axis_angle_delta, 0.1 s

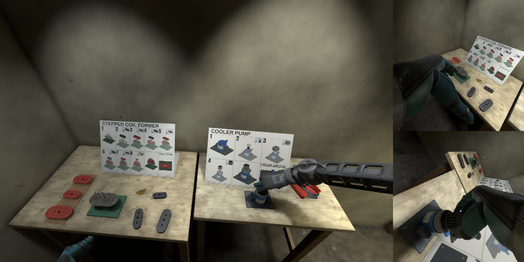R 401 -576 114, 38 -23 -90, 50 86 -1, 31, tips 15 21 124, 23 68 125, 6 67 125, -11 43 56. L 460 39 330, 26 -57 -78, -93 -36 -4, 96, tips 15 12 123, 21 -106 124, 4 -106 125, -13 -107 122. Base. Camera 228 -53 798, 62 -48 -62, -61 -79 0

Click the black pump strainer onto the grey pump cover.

right position: -0.1 0.0 -0.2; rotation: -0.50 -0.87 0.00 3.5; gripper: 1.7; thumb: 0.3 2.6 -0.8; index: -0.2 -1.5 -0.4; middle: 0.0 -1.2 -0.5; ring: 0.0 0.0 0.0
left position: 0.0 0.0 0.0
base: 0.0 0.0 0.0
